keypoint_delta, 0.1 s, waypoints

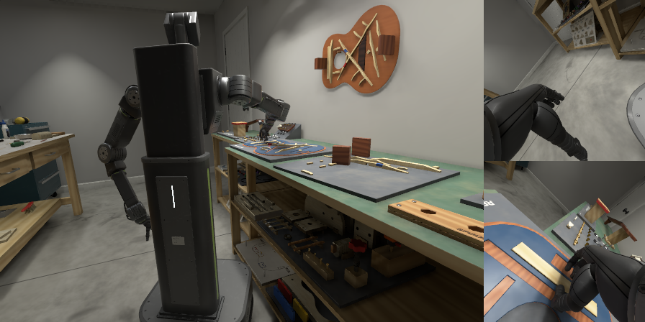R 134 224 1594, 0 100 0, -37 0 93, 17, tips 14 19 90, 14 60 92, 5 37 62, -8 34 55, -18 33 50. L -490 599 1117, -4 100 6, 6 7 -100, 81, tips 13 10 103, 18 -89 104, 3 -90 105, -11 -90 102, -24 -88 86. Base. Camera 1035, -1 22 98, 100 5 0

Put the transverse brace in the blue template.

R521473469498500504500500495i500501499m500500500l500500500 L500500499 B500500500
